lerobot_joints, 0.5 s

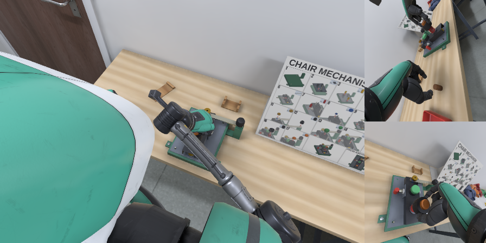R joints 32 18 -63 108 -2 -107 88, 405 -30 950, 0 1 -100, 87 -50 0, 28, tips 15 16 124, 16 75 126, 6 45 62, -10 43 56, -22 41 51. L joints 12 81 -51 114 88 -11 -52, 384 262 910, 34 -1 -94, -47 86 -17, 23, tips 15 -20 124, 15 -73 125, 6 -43 74, -10 -40 66, -22 -39 60. Torso joints 397. Base. Camera 9 -166 1664, 49 23 -84, 41 -91 -1
{"right_j1.pos": 31.5, "right_j2.pos": 17.9, "right_j3.pos": -62.6, "right_j4.pos": 108.3, "right_j5.pos": -1.6, "right_j6.pos": -106.6, "right_j7.pos": 87.6, "right_grip.pos": 30, "right_thumb_x.pos": 15.2, "right_thumb_y.pos": 16.4, "right_thumb_z.pos": 124.3, "right_index_x.pos": 15.8, "right_index_y.pos": 74.7, "right_index_z.pos": 125.5, "right_middle_x.pos": 6.3, "right_middle_y.pos": 44.7, "right_middle_z.pos": 62.4, "right_ring_x.pos": -10.1, "right_ring_y.pos": 42.5, "right_ring_z.pos": 55.7, "right_little_x.pos": -21.8, "right_little_y.pos": 41.3, "right_little_z.pos": 51.2, "left_j1.pos": 12.5, "left_j2.pos": 81.1, "left_j3.pos": -51.5, "left_j4.pos": 114.5, "left_j5.pos": 88.5, "left_j6.pos": -10.8, "left_j7.pos": -52.0, "left_grip.pos": 24, "left_thumb_x.pos": 15.4, "left_thumb_y.pos": -20.4, "left_thumb_z.pos": 123.9, "left_index_x.pos": 15.5, "left_index_y.pos": -73.0, "left_index_z.pos": 125.2, "left_middle_x.pos": 6.3, "left_middle_y.pos": -43.4, "left_middle_z.pos": 74.1, "left_ring_x.pos": -9.9, "left_ring_y.pos": -39.9, "left_ring_z.pos": 66.1, "left_little_x.pos": -21.7, "left_little_y.pos": -39.1, "left_little_z.pos": 59.8, "t1.pos": 397.2, "forward.pos": 0.0, "left.pos": 0.0, "turn_left.pos": 0.0}

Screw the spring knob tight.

{"right_j1.pos": 31.7, "right_j2.pos": 18.7, "right_j3.pos": -62.7, "right_j4.pos": 109.0, "right_j5.pos": -0.9, "right_j6.pos": -105.5, "right_j7.pos": 86.2, "right_grip.pos": 32, "right_thumb_x.pos": 14.8, "right_thumb_y.pos": 14.1, "right_thumb_z.pos": 124.2, "right_index_x.pos": 15.8, "right_index_y.pos": 76.0, "right_index_z.pos": 125.5, "right_middle_x.pos": 6.3, "right_middle_y.pos": 44.7, "right_middle_z.pos": 62.4, "right_ring_x.pos": -10.5, "right_ring_y.pos": 42.0, "right_ring_z.pos": 56.1, "right_little_x.pos": -21.1, "right_little_y.pos": 40.5, "right_little_z.pos": 51.4, "left_j1.pos": 12.4, "left_j2.pos": 81.1, "left_j3.pos": -51.5, "left_j4.pos": 114.5, "left_j5.pos": 88.4, "left_j6.pos": -10.8, "left_j7.pos": -51.9, "left_grip.pos": 24, "left_thumb_x.pos": 15.5, "left_thumb_y.pos": -20.1, "left_thumb_z.pos": 124.0, "left_index_x.pos": 15.4, "left_index_y.pos": -73.2, "left_index_z.pos": 125.2, "left_middle_x.pos": 6.3, "left_middle_y.pos": -43.4, "left_middle_z.pos": 74.2, "left_ring_x.pos": -9.4, "left_ring_y.pos": -40.0, "left_ring_z.pos": 65.8, "left_little_x.pos": -21.5, "left_little_y.pos": -39.1, "left_little_z.pos": 59.9, "t1.pos": 397.2, "forward.pos": 0.1, "left.pos": 0.1, "turn_left.pos": 0.0}
